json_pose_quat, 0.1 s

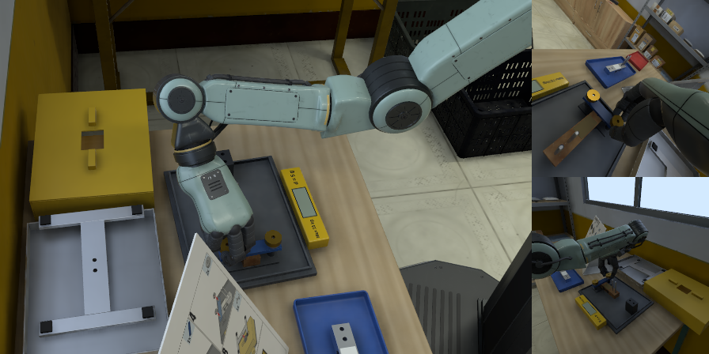R 570 294 75, -1 1 -100, -69 72 1, 22, tips 21 35 149, 31 77 150, 8 74 150, -14 51 67. Base. Camera 444 925 951, 8 -67 -74, -98 -20 8
{"arm": {"position": [0.570, 0.294, 0.075], "rotation": [0.002, 0.372, -0.928, -0.004], "gripper": 0.022, "thumb": [0.021, 0.035, 0.149], "index": [0.031, 0.077, 0.150], "middle": [0.008, 0.074, 0.150], "ring": [-0.014, 0.051, 0.067]}, "base": [0.000, 0.000, 0.000]}

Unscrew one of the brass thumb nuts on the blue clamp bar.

{"arm": {"position": [0.570, 0.293, 0.074], "rotation": [0.002, 0.243, -0.970, -0.003], "thumb": [0.021, 0.034, 0.149], "middle": [0.008, 0.075, 0.150], "ring": [-0.014, 0.051, 0.068]}}
